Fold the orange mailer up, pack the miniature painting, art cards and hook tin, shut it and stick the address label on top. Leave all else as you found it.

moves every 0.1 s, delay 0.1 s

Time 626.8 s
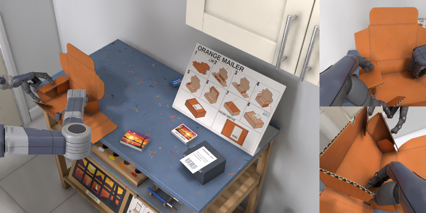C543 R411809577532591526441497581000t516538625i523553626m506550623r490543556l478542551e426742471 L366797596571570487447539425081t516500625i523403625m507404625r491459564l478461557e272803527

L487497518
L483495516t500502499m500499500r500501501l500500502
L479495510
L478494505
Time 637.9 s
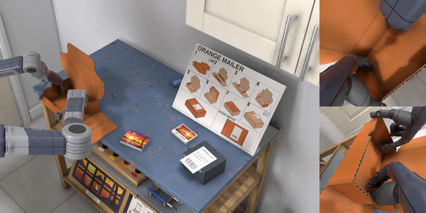C543 R411809577532591526441497581000t517538625i523553626m506550624r490543556l478542551e426742471 L373803596467594503427477435085t515503624i524403625m506403625r491460566l478461560e295769585

L499503502497499500500
L499504502495498500500
L499505502494499500500
L499507501494499501500m499501500r499499501
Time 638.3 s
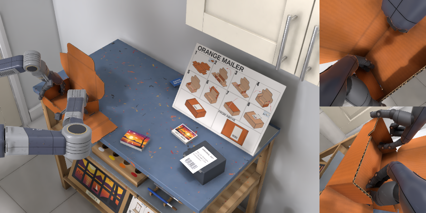C543 R411809577532591526441497581000t517538625i523553626m506550624r490543556l478542551e426742471 L373803596467595499428475435086t515504624i524403625m506402626r491460565l478461560e295769585

L499507501
Lt499498501
L499507500498500501500
Lt500498501r500499502
Lm498501499
Lt500497500r499499503
Lt500496500
L499509501497500502500r499498503
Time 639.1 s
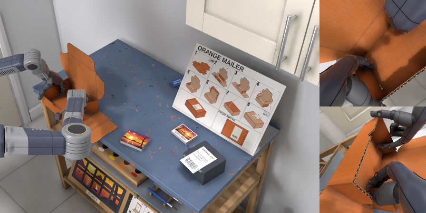C543 R411809577532591526441497581000t517538625i523553626m506550624r490543556l478542551e426743471 L372803596467594497428473436087t515505625i524403625m506402625r490460565l478461560e295769585

L500510501496501503500m498502500
L500512502495501503500
L501513502495501503500
L501514502495500504500m498502501
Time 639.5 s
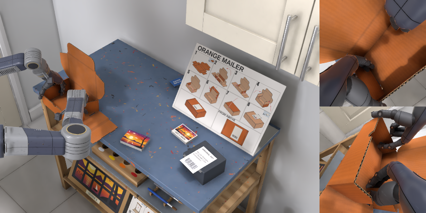C543 R411809577532591526441497581000t516538625i523554626m506550624r490543556l478542551e426743471 L372803597466594496428471437085t515503624i524403625m507403625r490461565l478461560e296768585

L500515502494500504500r500497504
L500515501494501504500
hold
Lt499498500
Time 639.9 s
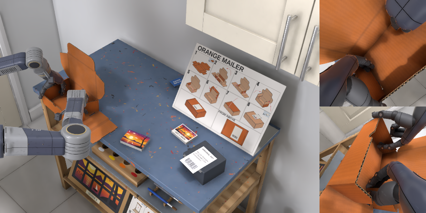C543 R411809577532591527441497581000t516539625i523554626m506550624r490543556l478542551e426743471 L373803597465593495428469437085t515503624i524403625m507404625r491461564l478461560e297768585

Lm497500500
Lr498496505
L500511500496500502500t499499501m497499501
L500507500498500502500r498496506
L501503500499500501500
L501499500499500501500t499499500m496500500r499497505
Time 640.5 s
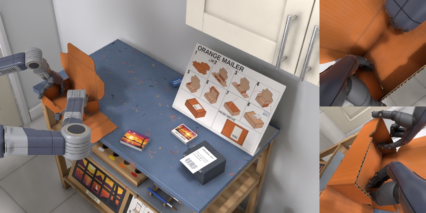C543 R411809577532591526441497581000t516538625i523553626m506550624r490543556l478542551e426743471 L372803597465594496428470437085t515503625i524403625m507403626r490459566l478461560e296768585

L501499500
hold
hold
L501501500499500499500m497501499r500500501
